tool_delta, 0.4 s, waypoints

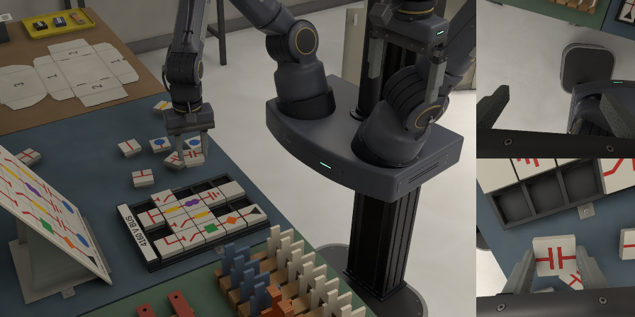R -138 774 1133, 0 100 0, -97 0 -25, 47. L 261 456 861, 0 100 0, -60 0 80, 110. Base. Camera 850, -2 57 82, 100 4 0

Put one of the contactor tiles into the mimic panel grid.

R567493510500501475490 L500499500500500500500 B500500500
